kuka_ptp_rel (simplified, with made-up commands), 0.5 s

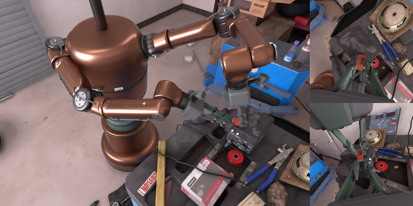R joints 93 -14 -39 51 -115 45 -12, 511 531 111, 16 89 -43, 98 -17 0, 19. L joints -41 120 58 81 -86 96 85, 520 582 126, 6 33 -94, 98 -18 0, 22. Torso joints 279. Camera 985 276 718, -69 -3 -73, 0 100 -3

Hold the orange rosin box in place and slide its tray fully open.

R: PTP_REL {A1 -1.71, A2 2.52, A3 -1.19, A4 5.12, A5 -0.90, A6 1.44, A7 2.37}
R: GRIP(15.9)
L: PTP_REL {A1 -0.06, A2 0.08, A3 -0.05, A4 0.05, A5 0.05, A6 -0.10, A7 0.10}
L: GRIP(18.4)
